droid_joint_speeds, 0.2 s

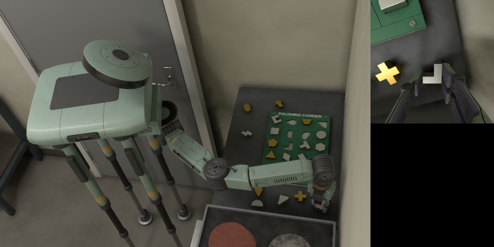R joints 60 99 -87 57 -84 98 -61, 786 -346 29, 0 0 -100, 85 -53 0, 34. Torso joints 601. Base. Camera 557 -1157 1578, -14 63 -76, 98 -2 -19

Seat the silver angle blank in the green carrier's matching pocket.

[0.00, 0.00, 0.00, 0.00, 0.00, 0.00, 0.00, 0.76, 0.000, 0.000, 0.000, 0.00]
